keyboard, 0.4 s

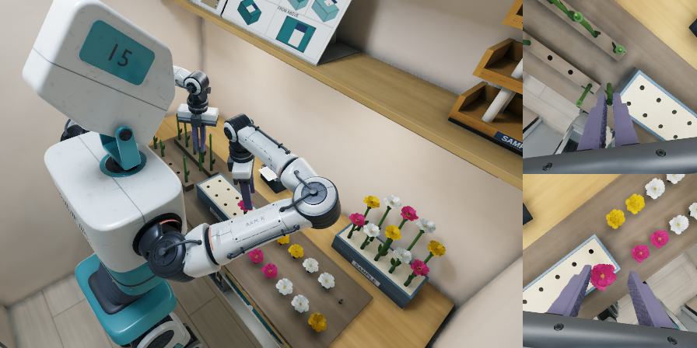R 28 715 657, 17 98 -1, -8 0 -100, 58. L -162 730 904, -1 100 1, 100 1 -7, 11. Base. Camera 945, 6 68 73, 100 -9 0

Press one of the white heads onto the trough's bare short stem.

R> d49 f26 s69 L> d58 s71 x4
